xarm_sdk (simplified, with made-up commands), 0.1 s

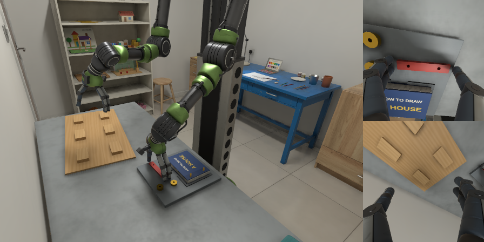R 579 -174 223, 19 5 -98, -47 88 -5, 122, tips 0 -70 146, 12 69 147, -12 69 147. L 503 159 33, 0 0 -100, -17 -98 0, 120, tips 0 69 146, 12 -68 147, -12 -68 147. Base. Camera 957 701 611, -65 -60 -46, -69 73 2
right.set_servo_cartesian([579.0, -174.4, 223.2, -177.2, 10.8, -151.2])
right.set_gripper_position(822)
right.move_thumb(0.0, -70.1, 145.5)
right.move_index(11.5, 69.1, 146.8)
right.move_middle(-11.5, 68.7, 146.5)
left.set_servo_cartesian([502.9, 158.6, 32.8, 179.9, 0.2, -9.9])
left.set_gripper_position(812)
left.move_thumb(0.0, 69.3, 145.6)
left.move_index(11.5, -68.2, 146.8)
left.move_middle(-11.5, -68.2, 146.8)
base.move(0.0, 0.0, 0.0)

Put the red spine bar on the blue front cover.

right.set_servo_cartesian([578.8, -174.2, 223.3, -177.2, 10.8, -151.2])
right.set_gripper_position(821)
right.move_thumb(0.0, -69.3, 145.6)
right.move_index(11.5, 68.4, 146.9)
right.move_middle(-11.5, 68.6, 146.6)
left.set_servo_cartesian([503.4, 158.1, 27.1, 179.9, 0.2, -9.9])
left.move_index(11.5, -68.3, 146.8)
left.move_middle(-11.5, -68.3, 146.8)
base.move(0.1, -0.1, 0.0)
